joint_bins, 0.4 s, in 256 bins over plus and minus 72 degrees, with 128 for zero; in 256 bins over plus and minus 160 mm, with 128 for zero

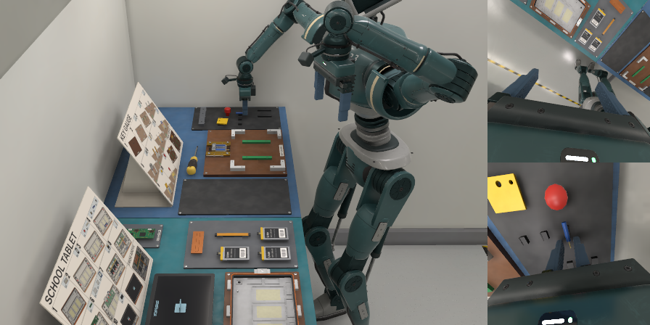R joints 62 99 -110 93 93 -43 12, 218 -589 22, -1 0 -100, -35 -94 1, 20. L joints 160 61 -126 93 -58 115 -151, 360 379 521, 0 0 -100, 0 -100 0, 110. Torso joints 473. Base. Camera 960 1428 1109, -29 -80 -53, -94 34 0

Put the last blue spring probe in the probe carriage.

128 128 128 128 128 128 128 0 128 128 128 128 128 128 128 255 128 128 128 128
